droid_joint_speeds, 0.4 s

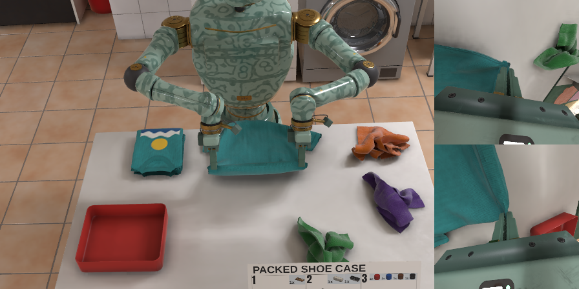R joints 109 25 -94 90 -134 95 -51, 625 -95 112, 36 0 -93, 93 0 36, 3. L joints 96 39 -76 96 101 -106 -1, 623 190 112, 36 -1 -93, 93 0 36, 3. Torso joints 212. Base. Camera 1873 60 1455, -70 -8 -71, -3 100 -8

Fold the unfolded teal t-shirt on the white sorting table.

[-0.17, -0.19, -0.02, -0.53, 0.07, -0.19, -0.23, 0.99, -0.13, -0.22, 0.02, -0.49, -0.20, 0.19, -0.35, 1.00, 0.000, 0.000, 0.000, 0.000]
